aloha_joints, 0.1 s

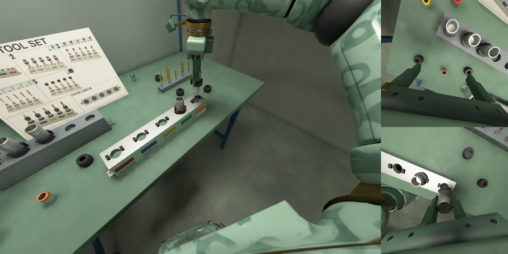R joints 127 29 -104 78 146 -112 21, 593 -184 185, 0 0 -100, 88 -47 0, 31. L joints 144 77 -113 114 -120 126 -146, 431 391 180, 0 0 -100, 66 -75 0, 110. Torso joints 214. Base. Camera 195 -24 421, 59 -20 -78, -32 -95 0
[2.514, 1.337, -1.975, 1.992, -2.088, 2.199, -2.552, 1.00, 2.211, 0.514, -1.820, 1.353, 2.556, -1.959, 0.360, 0.28, 0.214, 0.000, 0.000, 0.000]

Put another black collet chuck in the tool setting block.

[2.514, 1.338, -1.975, 1.993, -2.089, 2.199, -2.552, 1.00, 2.205, 0.519, -1.819, 1.363, 2.547, -1.951, 0.362, 0.19, 0.215, 0.000, 0.000, -0.001]
